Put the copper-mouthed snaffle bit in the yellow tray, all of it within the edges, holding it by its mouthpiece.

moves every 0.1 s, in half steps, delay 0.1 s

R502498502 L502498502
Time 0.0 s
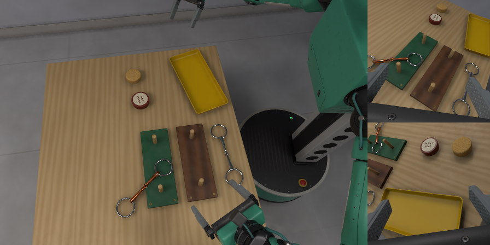C564 R502694454463566435432529568110e590710525 L523675283456557570584497555110e621700240

R503498506 L497502506500494500500
R505496515 L489508511500486500493
R507492527 L480516518500476500500
R509488537 L474520524498468500495
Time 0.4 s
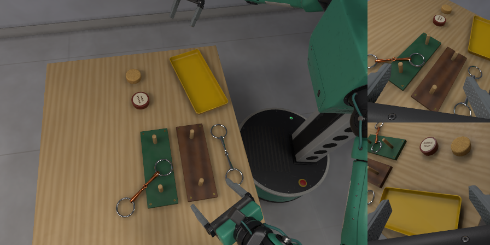C564 R503694455463566435432529568110e590710526 L521677285452557567580497560103e621700240

R510486547 L469524527498464500500
R513486555 L467524527500462500496
R512486559 L467526527500460500500
R512484561 L469524527500460500495
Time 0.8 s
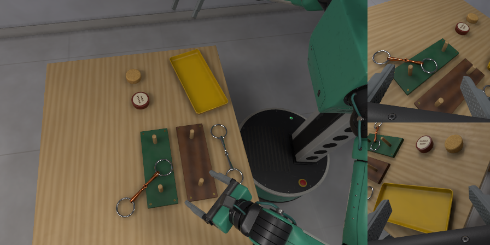C564 R505691466463566435432529568110e594708530 L514682290437558551561497579094e623702240

R512484561 L469524525500462500500e481504506
R512484559 L469526525500462498495e471510511
R511486553 L469526525498460498500e462516514
R512488545 L470526523498460500496e454524524
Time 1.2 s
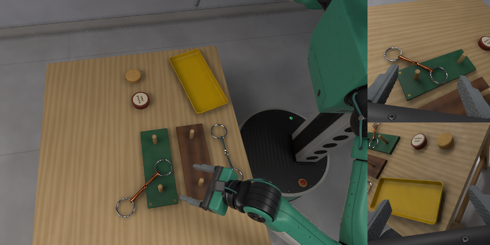C564 R507688478463566435432529568110e600704535 L507688295426559531537497593084e620702241

R509492535 L472526523500462500500
R506494523 L472524523500462500495
R505496513 L472526523498460500500
R503496506 L472526523498460500495
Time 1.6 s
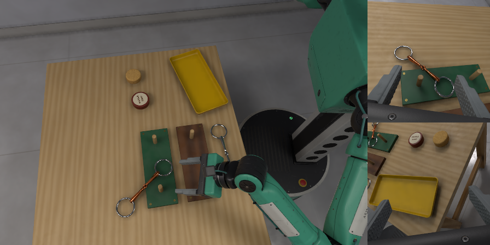C564 R508687484463566435432529568110e603702537 L500694300420559509509497600075e610708247

L473526526500462500500
L474524524500462500496
L474526524498460498500
L474526524498460498495e435506548
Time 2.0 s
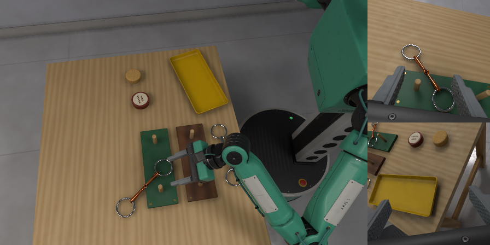C564 R508687485463566435432529568110e603702538 L494699306421560486481498598066e597716258

L475524528500462500500e436458514
L478524524500462500496e434420492
L478526520500462500500e430412501
L478526520500462498495e430428519
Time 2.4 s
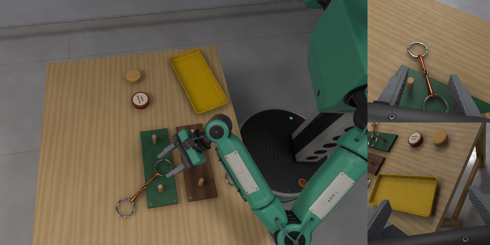C564 R508687485463566435432529568110e603702538 L489705311429560464454499589057e583709263

L478526524500462498500e430448540
L480526524500462498500e435466550
L482522522500468498500e447480551
L488514517500476500500e462490543
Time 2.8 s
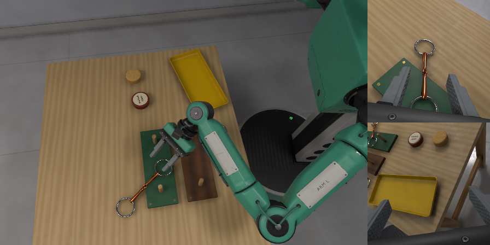C564 R508687485463566435432529568110e603702538 L484711316442560445431500573052e569697270

L495506510500486500500e477496528
L500502502500494500497
L500500498500500500497
hold
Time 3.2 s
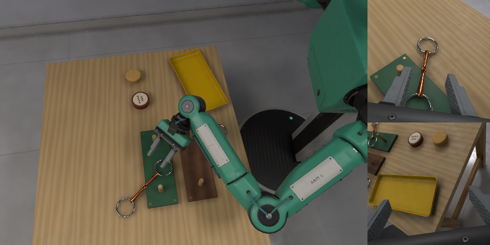C564 R508687485463566435432529568110e603702538 L482713318447560440425500566049e564696276

hold
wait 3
R504496496 L504498496
L504496496
hold
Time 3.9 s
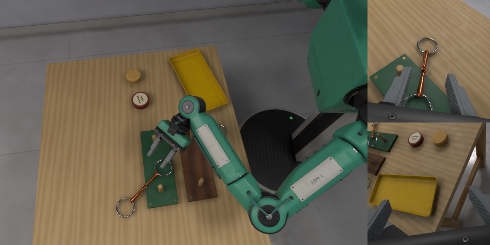C564 R508686485463566435432529568110e603702538 L482713318447560440425500567049e564696275

hold
R502498498
L502500498500500500489
L499514494e498492498
L491536485e501480486
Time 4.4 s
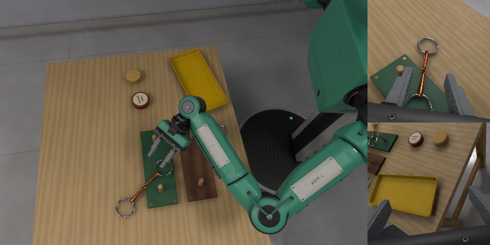C564 R508686485463566435432529568110e603702538 L482712318447560440425500567038e564696275

L483560472e502472482
L475582465e502470482
L473588463e499472488
L477584466502502500500e497478494
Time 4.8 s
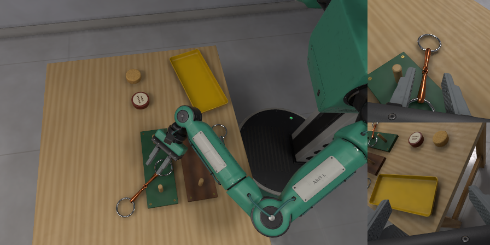C564 R508686485463566435432529568110e603702538 L478724313447560440425500566038e564691272

L483568472e494482499
L486548479e492482503
L489534487e491490507
L493526489e495504508
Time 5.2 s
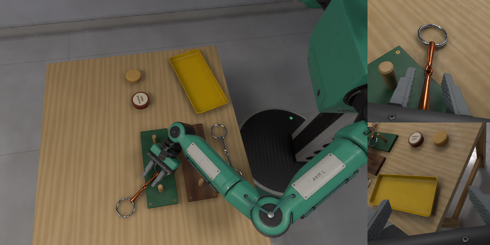C564 R508686485463566435432529568110e603702538 L474740307447560441426500567038e564686271

L497518492e497508506
hold
hold
L500500500500500500462
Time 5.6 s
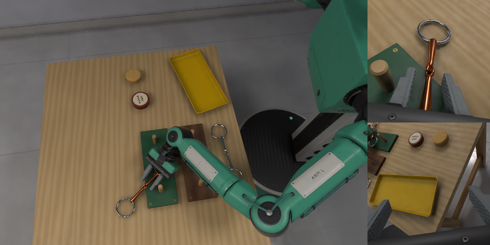C564 R508686485463566435432529568110e603702538 L473743306447560441426500567038e563686272

hold
hold
L502500498
hold
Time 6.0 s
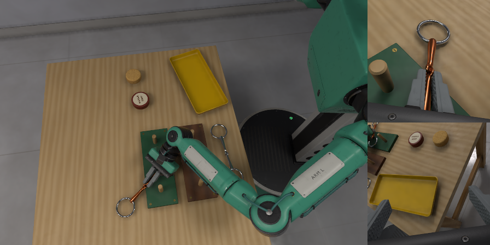C564 R508686485463566435432529568110e603702538 L473743306446560441426500567010e563686272

L502488498
L502468498
L502436498
L504410500
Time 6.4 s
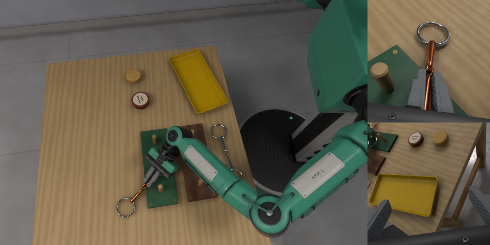C564 R508686485463566435432529568110e603702538 L472741306447560441426500567009e563685271

L502394500
L502392500
L502390502500502500500e497448492
L503388506500506500500
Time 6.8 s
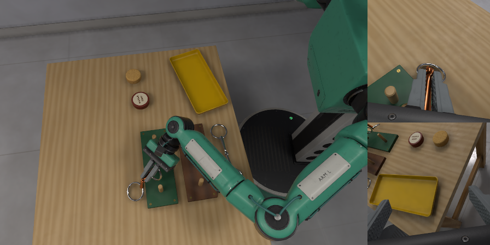C564 R508686485463566435432529568110e603702538 L473721306447561441426500567009e563678268

L505390515500512500500
L506398525500520500500
L505416527500522500500
L504438524500520502500
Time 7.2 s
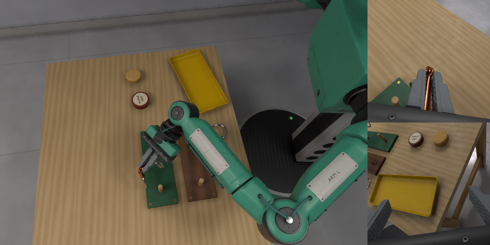C564 R508686485463566435432529568110e603702538 L473699309442561446432500574009e564667266

L502462516500514502500
hold
hold
L502498498500500500500
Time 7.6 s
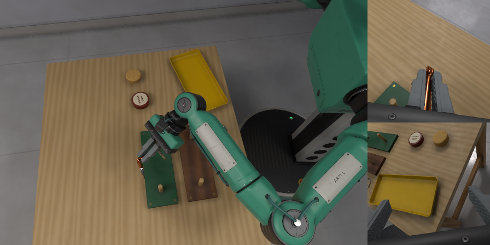C564 R508686485463566435432529568110e603702538 L473691313436560452440500580009e565664265

hold
hold
hold
hold
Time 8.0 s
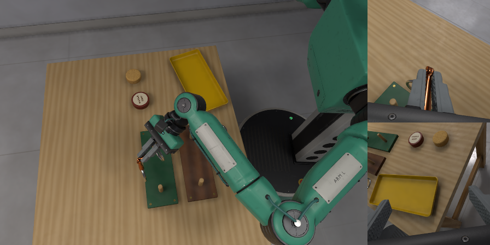C564 R508686485463566435432529568110e603702538 L473691313436560452440500580009e565664265

hold
hold
L507498513500506500500
L509498529500512500500
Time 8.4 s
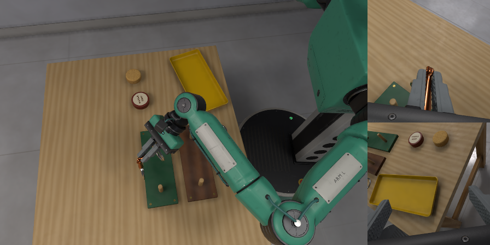C564 R508686485463566435432529568110e603702538 L473691313436560452440500580009e565664265

L514498548500518500500
L516498562500522500500e493498507
Re495506493 L521500578500530500500e491496511
L525500593500536500500e489498513
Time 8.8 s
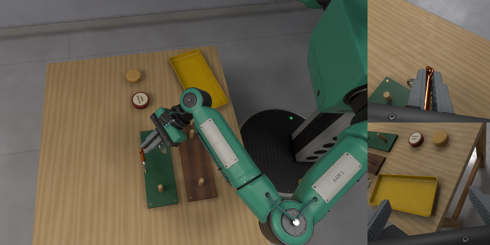C564 R508686485463566435432529568110e603702538 L475691322431560460450500587009e564664266

L527500599500538500500
L527498599500538500500
L527500599500538500500
L527500597500538500500
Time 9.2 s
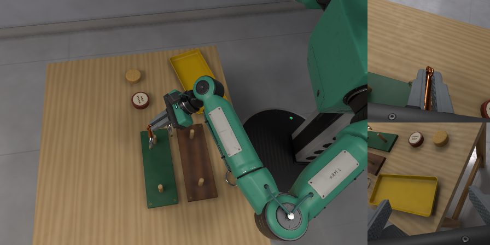C564 R508686485463566435432529568110e602703537 L480691342423561480475500597009e562664269

L529500599500538500500e482498524
L529500597502538500500
L529498599502538500500
L529500597500538500500
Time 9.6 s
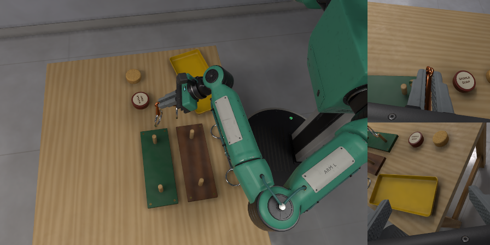C564 R508686485463566435432529568110e603703537 L486692363420561501502500600009e558665274

L531500597500538502500e478502536
L531500597500538502500e478500536
Re496500498 L531498595502538500500e480502536
L531500595502538500500e480504536
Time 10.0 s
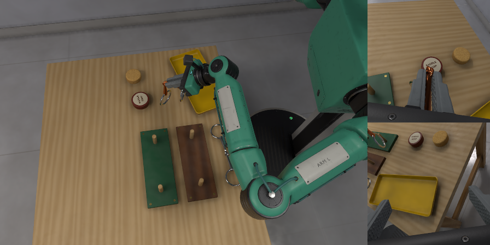C564 R508686485463566435432529568110e602703537 L492692384423560523529501596009e553665281

L531498595502538500500e480500538
L533502594500538500500
L531498593500538500500
L533498594502538502500
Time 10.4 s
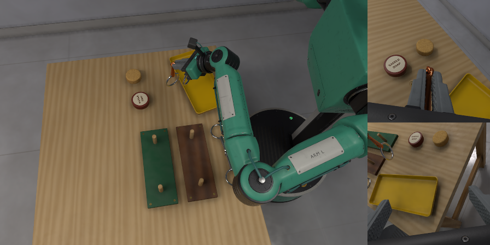C564 R508686485463566435432529568110e603703537 L497693402431560541551500586009e549665289

L533498594502538502500e481500546
L533500594502538500500e481492554
L533502594500538500500
L531506591500536500500
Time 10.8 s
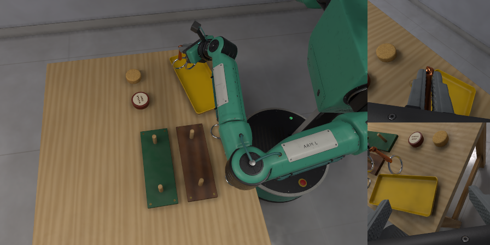C564 R508686485463566435432529568110e603703537 L505694425447560560575500567009e545665300

L528518587498534500500
L523530579498528500500e488506563
Re498500498 L518544560494522497500
L517552536490516495500
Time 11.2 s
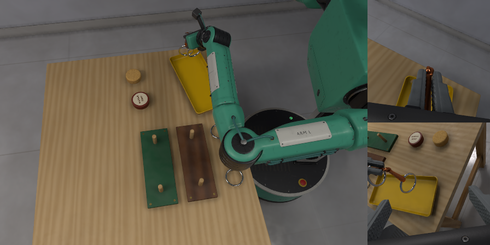C564 R508686485463566435432529568110e603702537 L510697442461561569587500548009e542666313

L515568507487510493500e498518522
L516562483485506493500e499506508
L526554454479502492500e501496488
L531540433475500490500e502484476
